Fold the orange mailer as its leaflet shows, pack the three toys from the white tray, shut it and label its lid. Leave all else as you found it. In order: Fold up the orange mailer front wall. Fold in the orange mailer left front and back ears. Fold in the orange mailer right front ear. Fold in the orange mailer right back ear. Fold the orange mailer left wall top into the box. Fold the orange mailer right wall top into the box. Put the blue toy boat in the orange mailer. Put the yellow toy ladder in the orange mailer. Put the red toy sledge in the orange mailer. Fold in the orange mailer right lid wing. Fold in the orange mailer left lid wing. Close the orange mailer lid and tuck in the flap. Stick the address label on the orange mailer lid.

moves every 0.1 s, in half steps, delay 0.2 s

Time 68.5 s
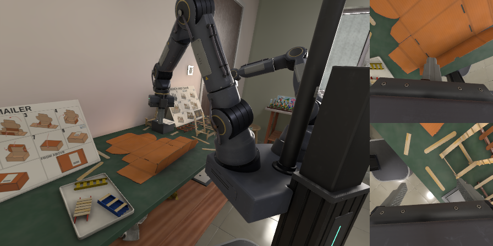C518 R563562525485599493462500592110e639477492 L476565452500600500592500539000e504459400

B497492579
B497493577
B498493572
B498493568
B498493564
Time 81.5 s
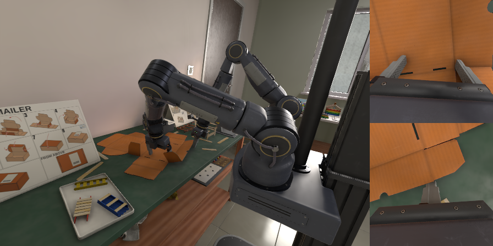C518 R522609493479597511549500587000e561478481 L479610456514596525588499452108e484509379

R462498519498502500500
Re500510514
hold
R488496503
R490496503
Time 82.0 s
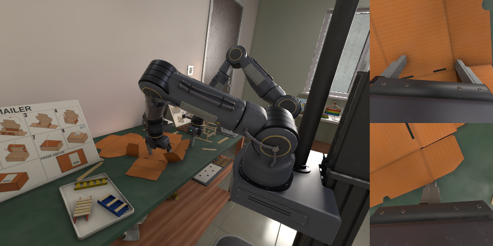C518 R519609495487599507550500587000e564482492 L479610456514596525588499452108e484509379

R508496499
R524492497502498502500 L505516495500502502492
R530466494502490500500 L498500504500494502500
R521438493500482500500 L490482515498482502500
R510428497498476498500 L483478528500472504500
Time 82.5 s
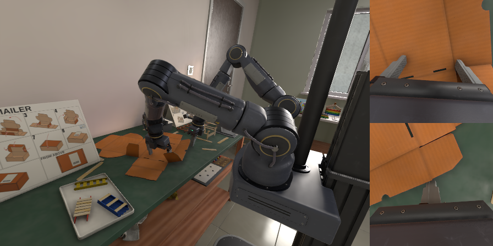C518 R521608495486599508549500587000e565481491 L479610456514596525588499452108e484509379

R502428498500470498500 L483482530500470502500
R498432496500468498500 L485488528500470500500
R488436497500470496500 L485490528500472500500
R446458504497482492500 L490494517500482502500
R402484510497494490500
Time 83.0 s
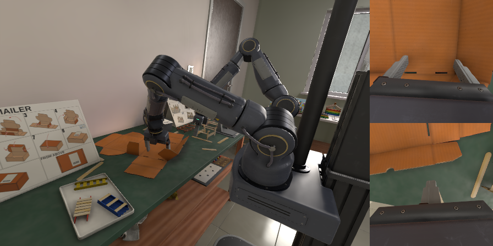C518 R523590494486599504527500596000e581472495 L475606462508596526596500473100e486505384

R382496510497500488500 L500500498500498500500
R384496510499500488500
R389498511499500490500
R393506511499500492500
R418538508499500494500
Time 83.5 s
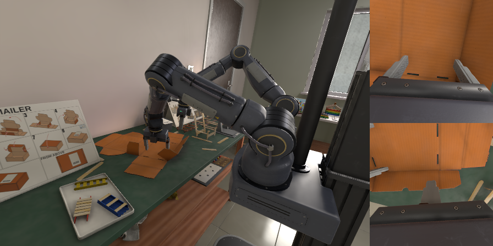C518 R498584496495600501519500598000e567483497 L474606465505596527598500481100e487504387

R454574505
R476594505e462576501
R487592506e472570505
R494562503
R498522502
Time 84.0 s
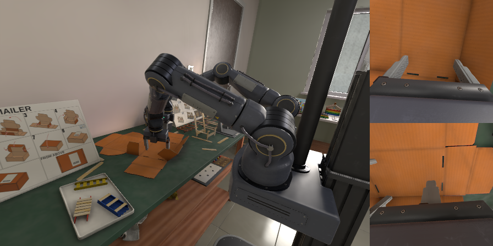C518 R480598498501600499519500598000e550505494 L474606465505596527598500481100e487504387

hold
hold
R503512508500504500500 L501514506500506500500
R504524516500508500500 L499526512500510500500
R503526512500508500500 L499526510
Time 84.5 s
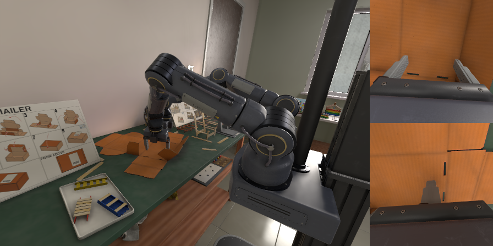C518 R479606499500600500519500598000e548510494 L474606464505596527598500481100e487504387

R504516503 L500516502
R509508493500504500500 L505508493500504500500
R516504486500506500500 L506508485500508500500
R523504477500510500500 L509508477500512500500
R533504470500514500500 L513508470500514500500
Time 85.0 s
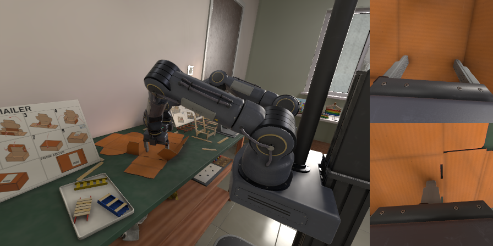C518 R479611501500600500524500597000e547513495 L474610466507596527597500476100e486508388

R538504463500518500500 L516508466498518500500
R539504459500520500500 L516508464498520500500
R539504459500520498500 L516508466498520500500
R536504461500518498500 L514508468500518500500
R530504466498516500500 L515508472500516500500
